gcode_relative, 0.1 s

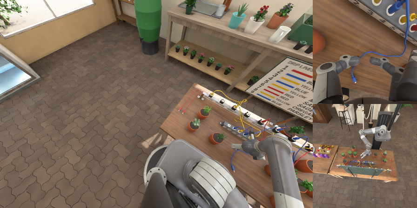R 403 -249 55, 10 -6 -99, 37 -93 9, 25, tips 0 -25 158, 30 124 157, 0 23 160, -30 124 157. Base. Head 35 61. Camera -6 194 858, 40 28 -87, 57 -82 0

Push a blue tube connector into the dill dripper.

G91 G1 X-7.8 Y-1.5 Z8.5 A-1.2 B2.2 C-1.6 S24.4
